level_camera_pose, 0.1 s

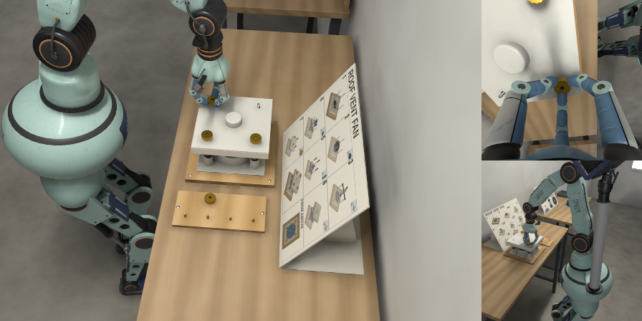R -61 936 990, 1 100 0, -68 0 73, 21, tips 0 -17 146, 16 9 146, -17 10 146. Base. Camera 1071, 1 77 64, 100 -1 0
R485734498501600500432500573021t500500500i500500500m500500500 B500500500

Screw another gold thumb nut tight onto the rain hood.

R485734497501600500477500597006t499511495i485494493m516490491
